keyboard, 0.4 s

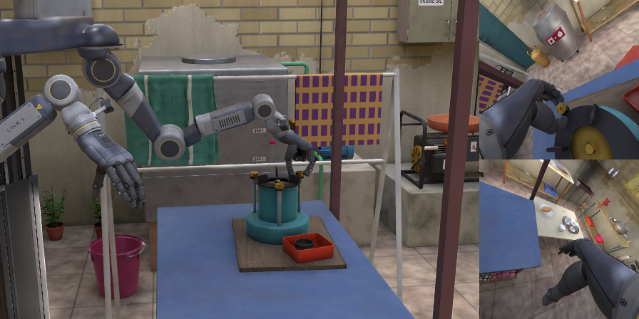R -253 402 1228, 0 100 0, 88 0 -47, 96, tips 15 -12 123, 21 106 124, 4 106 125, -13 107 122, -28 104 102. L 181 534 1863, 0 100 -1, -95 0 -30, 30, tips 13 -25 124, 24 -70 125, 7 -70 125, -9 -40 65, -22 -40 58. Base. Camera 735, 0 26 97, 100 1 0

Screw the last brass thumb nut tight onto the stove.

R> s2 L> d1 r1 q45 z2 thumb -1 1 0 little 0 1 1 B 0 0 -0.1
